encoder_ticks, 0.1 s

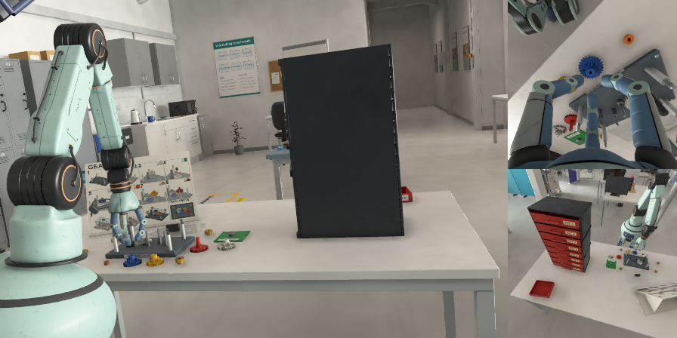R joints -32 19 132 -16 21 0, 273 189 79, 0 0 -100, 70 72 0, 30, tips 0 -23 146, 20 12 146, -20 12 146. Torso joints 205. Base. Camera -524 -1008 472, 75 64 -16, 63 -77 -12
1685,2267,3549,1871,2286,2053,30,0,-23,146,20,12,146,-20,12,146,205,0,0,2048

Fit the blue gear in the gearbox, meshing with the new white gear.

1690,2300,3557,1836,2244,2082,31,0,-23,146,20,12,146,-21,12,146,205,0,0,2048
